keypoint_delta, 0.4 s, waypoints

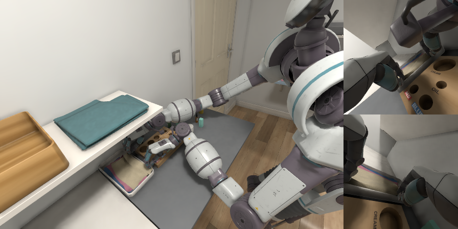R -313 706 675, -42 87 -24, -76 -49 -42, 0, tips 20 55 150, 29 67 153, 6 66 152. L -178 704 570, -42 87 -24, 76 49 43, 0, tips 21 -55 151, 30 -67 153, 6 -68 153. Base. Camera 755, -5 57 82, 100 9 0

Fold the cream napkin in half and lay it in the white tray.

R493503489496498500496497500t502504499i500494499m500500501 L492503490500500500494495497t502493498i499508497m500503499 B500500500
